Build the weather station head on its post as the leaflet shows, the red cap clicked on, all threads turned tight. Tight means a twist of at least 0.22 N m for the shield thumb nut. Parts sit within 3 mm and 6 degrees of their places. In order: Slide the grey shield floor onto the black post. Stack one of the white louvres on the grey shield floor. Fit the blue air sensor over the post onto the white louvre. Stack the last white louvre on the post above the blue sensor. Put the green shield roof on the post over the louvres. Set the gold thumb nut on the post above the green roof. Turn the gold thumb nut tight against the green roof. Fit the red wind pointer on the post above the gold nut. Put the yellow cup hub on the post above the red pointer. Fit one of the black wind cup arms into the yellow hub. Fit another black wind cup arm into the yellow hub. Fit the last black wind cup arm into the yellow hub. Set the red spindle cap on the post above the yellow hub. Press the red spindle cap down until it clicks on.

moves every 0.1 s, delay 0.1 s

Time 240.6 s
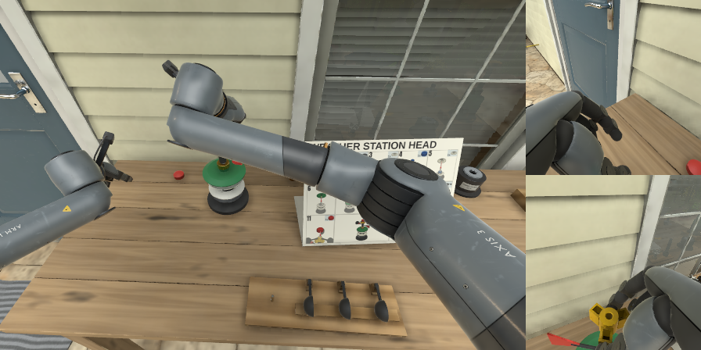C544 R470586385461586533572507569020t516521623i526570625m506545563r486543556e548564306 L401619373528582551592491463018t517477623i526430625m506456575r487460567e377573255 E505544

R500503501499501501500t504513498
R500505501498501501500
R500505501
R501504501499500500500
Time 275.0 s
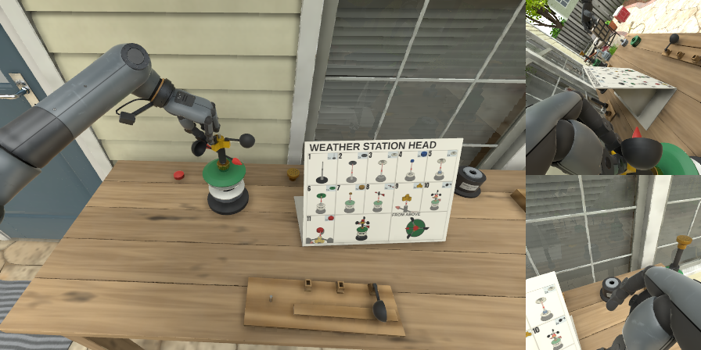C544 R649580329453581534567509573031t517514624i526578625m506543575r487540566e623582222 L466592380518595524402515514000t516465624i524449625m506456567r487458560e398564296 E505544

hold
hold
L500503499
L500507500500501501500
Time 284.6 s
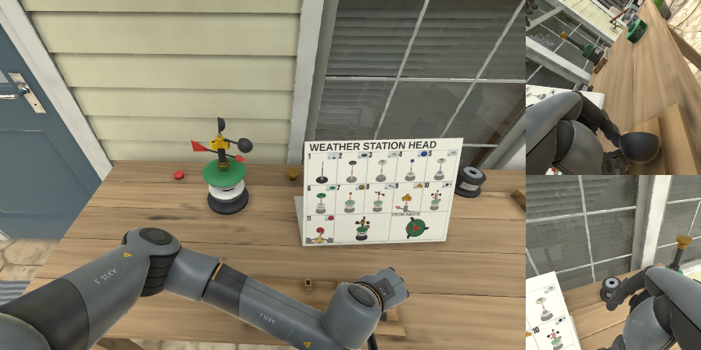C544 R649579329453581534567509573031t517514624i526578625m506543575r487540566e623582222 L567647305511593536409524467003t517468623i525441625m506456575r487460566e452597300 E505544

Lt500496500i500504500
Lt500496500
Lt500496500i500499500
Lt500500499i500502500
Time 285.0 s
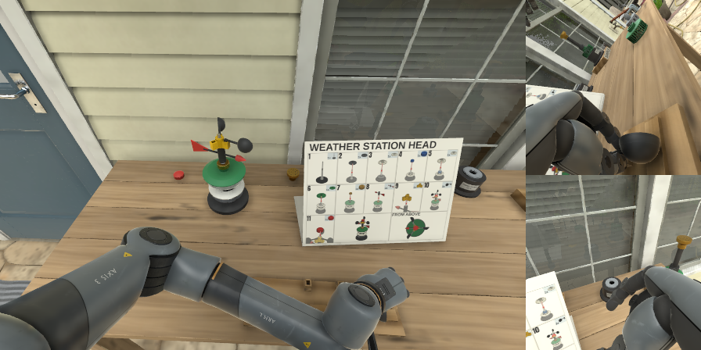C544 R649579329453581534567509573031t517514624i526578625m506543575r487540566e623582222 L567647305511593536409524467000t517463624i524444625m506456575r487460566e452597300 E505544

Lt501496499i500506498m500500499r500500499
Lt501493497i499511496m500500497r500500497
Lt501494498i499508497
Lt501494498m500500497r500500497
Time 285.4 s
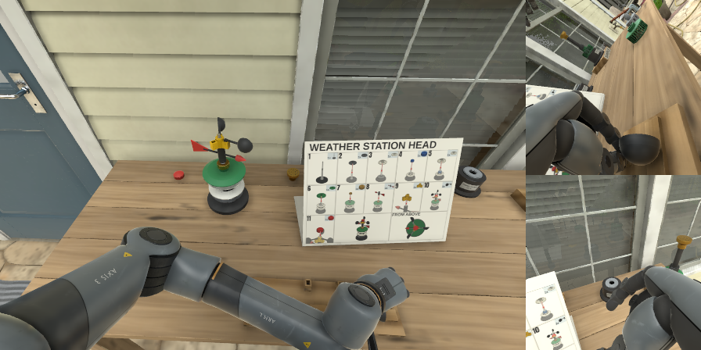C544 R649579329453581534567509573031t517514624i526578625m506543575r487540566e623582222 L567647305511593536409524467000t517462623i524445625m506456574r487460566e452597300 E505544

Lt502495499i500505498m500500497r500500497
Lt502496499i500504498m500500497r500500497
Lm500500497
Lt501496499r500499498
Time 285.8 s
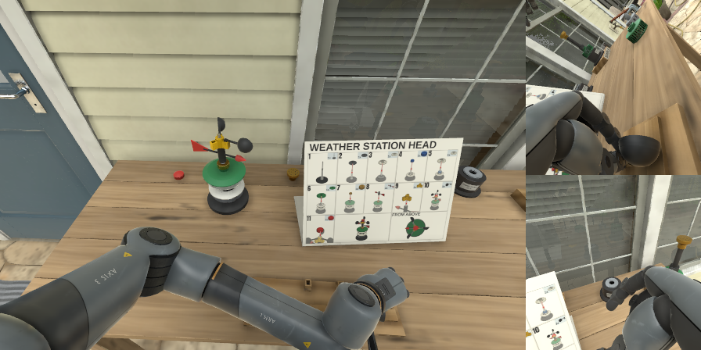C544 R649579329453581534567509573031t517514624i526578625m506543575r487540566e623582222 L567647305511593536409524467000t517462623i524445625m506456569r487460561e452597300 E505544

L500497500
L500493500
L500490500
L499488500
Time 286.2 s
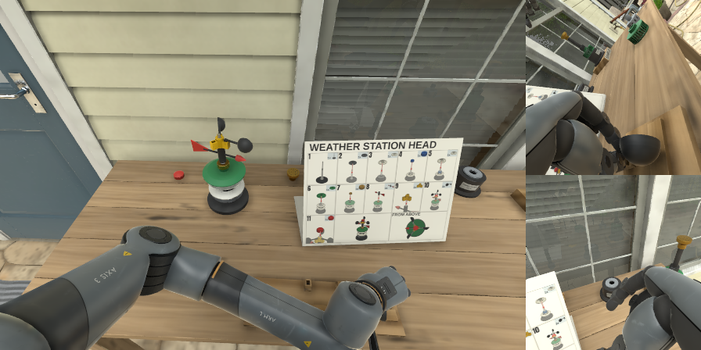C544 R649579329453581534567509573031t517514624i526578625m506543575r487540566e623582222 L567646305511593536409524467000t516462623i524445624m506456568r487459560e452596300 E505544

L499480500
L499470501
L498459503500498500500e501484511
L495452505500496500500e501481512
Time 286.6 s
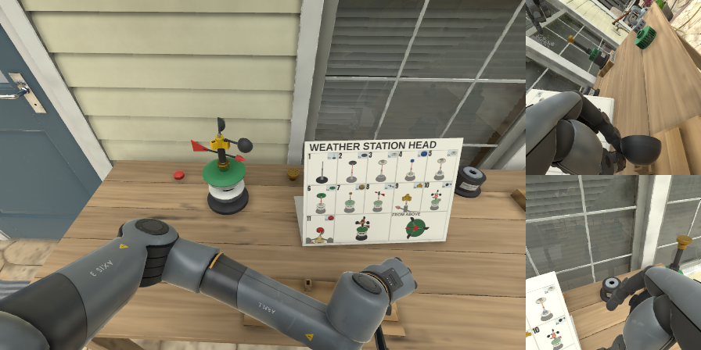C544 R649579329453581534567509573031t517514624i526578625m506543575r487540566e623582222 L567635306511593536409524467000t516462623i524445624m506456568r487459560e451594302 E505544

L491448508500493500500e500482511
L487448511500491500500i500505499e499483510
L483450514500493500500t502494498i500506498m500500499
L478452517500495501500t502493498i500507498m500500498r500499499
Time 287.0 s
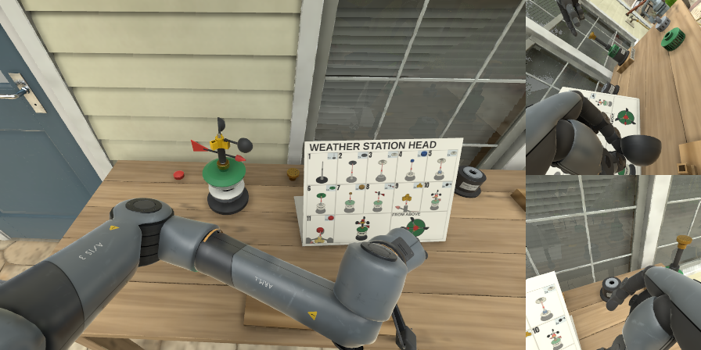C544 R648579329453581534567509573031t517514624i526578625m506543575r487540566e623582222 L562613310508593537413525457000t516462623i524445625m506456568r487459560e451586307 E505544

L474454519500499501500t502492498i499508497m500500497r500499498
L471457521500502500500i499509497
L467461523500506500500i499508497m500499498r500499498
L464465525500509500500t502496499i500505499e455478501
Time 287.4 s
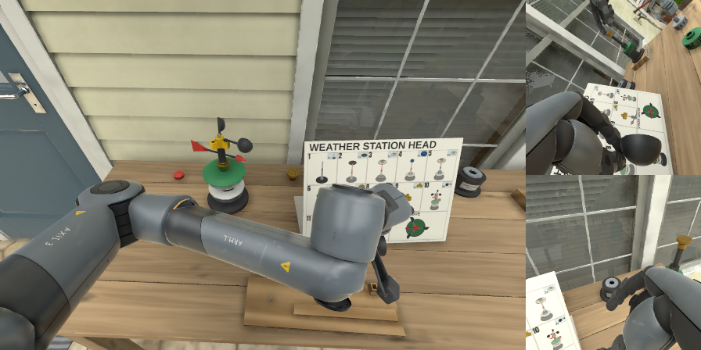C544 R648579329453581534567509573031t517514624i526578625m506543575r487540566e623582222 L551594319508593537413524458000t516462623i524445625m506456565r487458558e442579311 E505544

L461471527500511500500t502495498i500506498m500500501r500500501
L459475529500512500500t502494498i500507497m500500501r500500501
L457481530500512500500t501492498i499508497m500501500
L456486532500512500500t502491497i499509496m500500499r500500499
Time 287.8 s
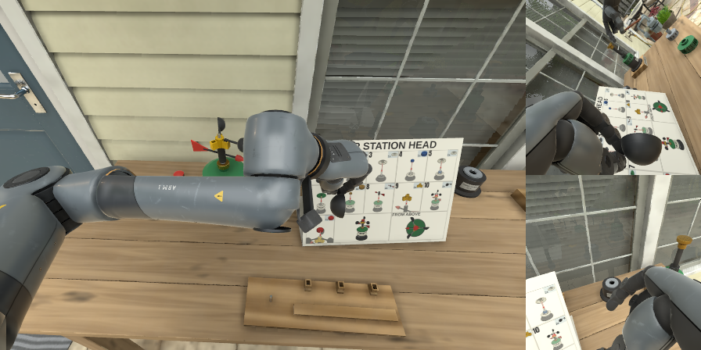C544 R649579329453581534567509573031t517514624i526578625m506543575r487540566e623582222 L536583329513592536407524471000t517462623i524446625m506455565r487457558e420570309 E505544

L456490533500512500500t502490497
L456493534500511501500i499510496m500499499
L455495535500510501500
L455497534499511500500
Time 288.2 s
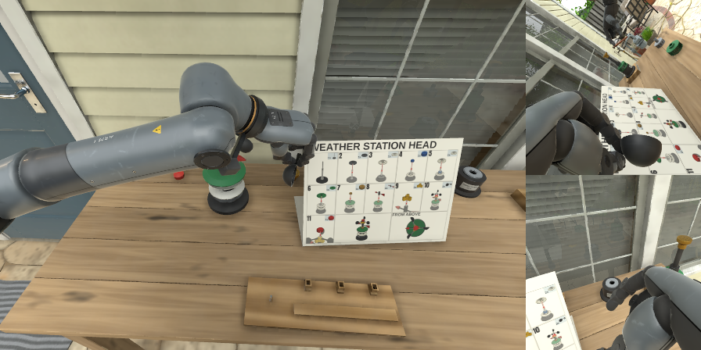C544 R649579329453581534567509573031t517514624i526578625m506543575r487540566e623582222 L515577345519592534403524490000t516461623i524446625m506455564r486457557e402562300 E505544

L456498534499511500500
L456498534500511500500
L456499535500512501500
L456500534500512501500
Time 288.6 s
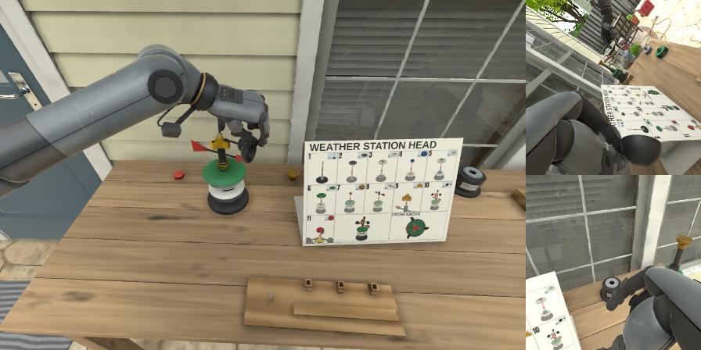C544 R649579329453581534567509573031t517514624i526578625m506543575r487540566e623582222 L495576360525592530403524505000t516461623i524446625m506455564r486458557e395559294 E505544

L456501534500513500500
L456502534500514500500
L459504532500515501500
L462507529500516501500
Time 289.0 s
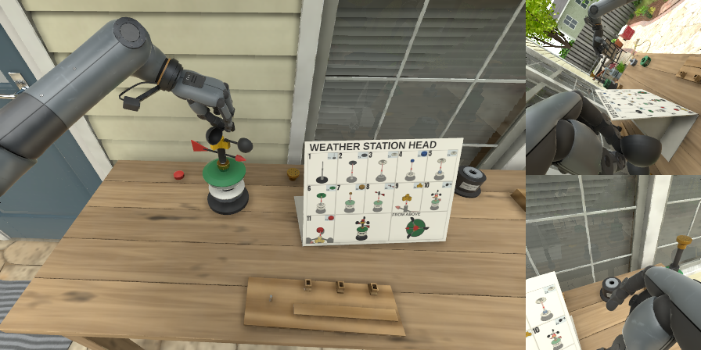C544 R649579329453581534567509573031t517514624i526578625m506543575r487540566e623582222 L476577375530592524406524525000t516461623i524446625m506455564r486458557e398561297 E505544

L470513524500515501500
L478520517500512501500
L488523509500507501500
L495521504500503501500t503492498i499508497
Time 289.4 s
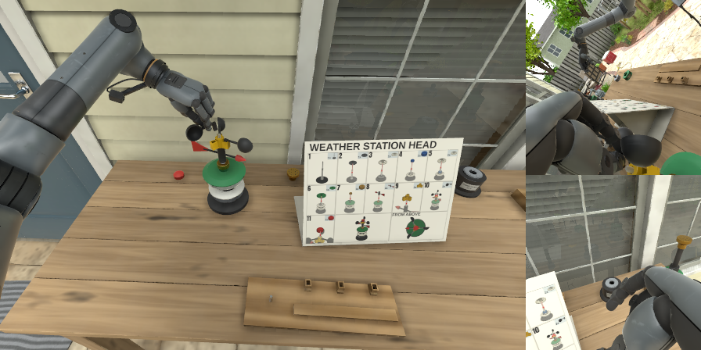C544 R649579329453581534567509573031t517514624i526578625m506543575r487540566e623582221 L465583383534592518413525542000t516461623i524446625m506455564r486458557e408561305 E505544

L498513501t503493498i499507498
Lt503496499i500504499
Lm500501502r500500501
L500500500m500501503r500501502
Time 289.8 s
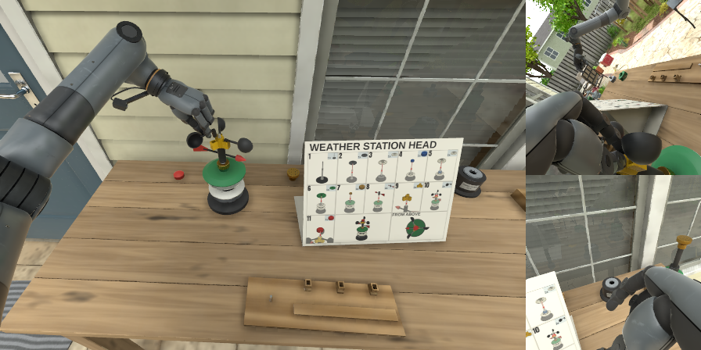C544 R649579329453581534567509573031t517514624i526578625m506543575r487540566e623582222 L464589384534592517414524545000t517462623i524445625m506455564r486458557e410562306 E505544

hold
hold
L500500499498503504500
L500501498496505507500
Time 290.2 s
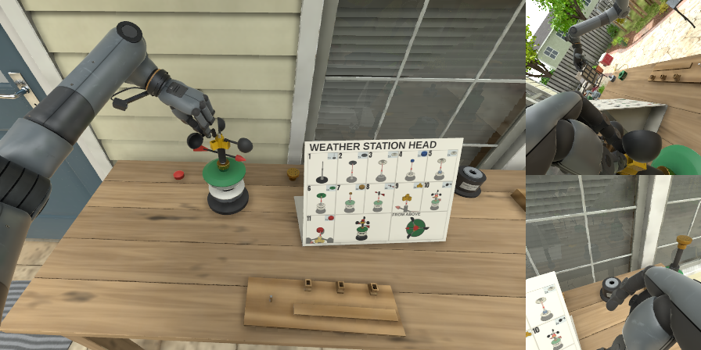C544 R649579329453581534567509573031t517514624i526578625m506543575r487540566e623582222 L464589384534593517414524544000t517462623i524445625m506456567r487458559e410562305 E505544

L501502498496505507500i499506498m500500501r500500501
L501503499496504506500t501496499i500505498
L500502499
L500502499499501502500
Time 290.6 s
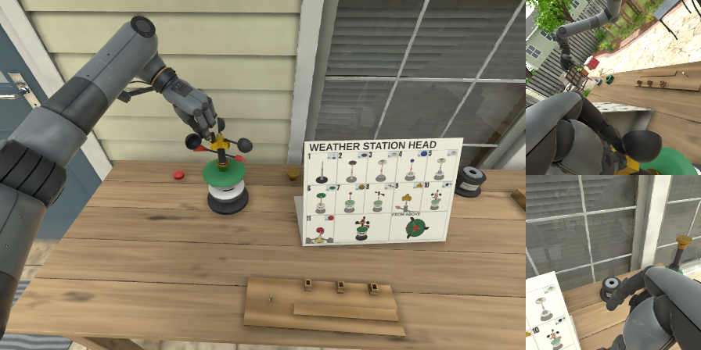C544 R648579329453581534567509573031t517514624i526578625m506543575r487540566e623582222 L464590383526596508415518549000t517462624i524445625m506456567r487458560e416559309 E505544

hold
hold
hold
L500501500500499500500e497497499
L500502500501499501500
